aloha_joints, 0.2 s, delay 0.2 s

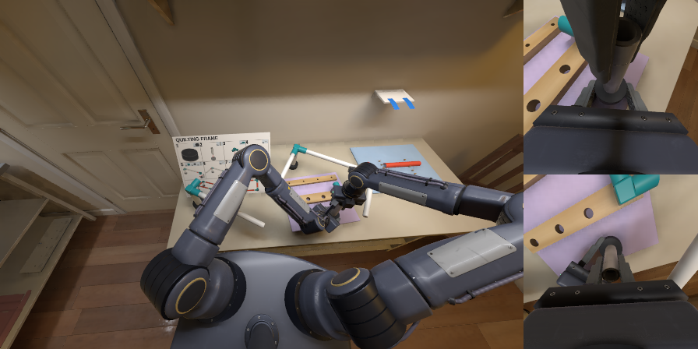R joints 53 44 54 116 -71 60 47, 400 -277 102, 0 0 -100, -6 -100 0, 26. L joints -24 88 31 96 -152 46 112, 396 -274 28, 49 -59 -64, -77 -64 0, 54. Torso joints 570. Base. Camera 46 6 774, 58 7 -81, 11 -99 0
[-0.415, 1.541, 0.536, 1.670, -2.662, 0.796, 1.957, 0.49, 0.920, 0.769, 0.948, 2.025, -1.234, 1.040, 0.829, 0.24, 0.570, 0.000, 0.000, 0.000]

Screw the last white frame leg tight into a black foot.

[-0.416, 1.544, 0.535, 1.667, -2.659, 0.797, 1.957, 0.40, 0.845, 0.713, 0.836, 2.029, -1.177, 0.962, 1.641, 0.16, 0.571, 0.000, 0.000, 0.000]
